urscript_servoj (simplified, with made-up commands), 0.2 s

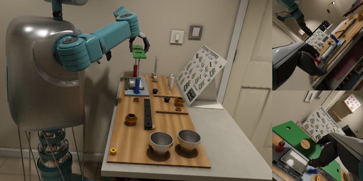R joints 113 -19 -91 56 69 -101 97, 532 105 239, 0 -2 -100, 89 -46 0, 62, tips 15 9 124, 21 85 125, 4 86 125. L joints 4 29 32 134 81 -86 -28, 389 282 142, 30 -30 -91, -64 64 -43, 54, tips 15 -12 125, 21 -81 126, 4 -82 125. Torso joints 299. Base. Camera -124 -943 532, 49 77 -41, 86 -51 7
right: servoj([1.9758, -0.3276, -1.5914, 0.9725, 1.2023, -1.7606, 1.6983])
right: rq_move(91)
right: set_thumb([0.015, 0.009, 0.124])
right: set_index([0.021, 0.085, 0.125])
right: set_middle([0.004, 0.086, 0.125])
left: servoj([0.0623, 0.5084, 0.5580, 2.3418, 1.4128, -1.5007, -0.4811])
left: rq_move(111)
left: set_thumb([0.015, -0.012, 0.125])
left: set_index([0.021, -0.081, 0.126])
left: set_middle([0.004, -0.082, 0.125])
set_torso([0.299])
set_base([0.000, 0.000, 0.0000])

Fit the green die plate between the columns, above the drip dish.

right: servoj([1.9657, -0.3249, -1.5955, 0.9819, 1.1964, -1.7577, 1.7064])
right: rq_move(130)
right: set_thumb([0.016, 0.043, 0.118])
right: set_index([0.021, 0.064, 0.123])
right: set_middle([0.004, 0.073, 0.123])
left: rq_move(110)
left: set_thumb([0.016, -0.012, 0.125])
set_base([0.000, 0.000, -0.0001])
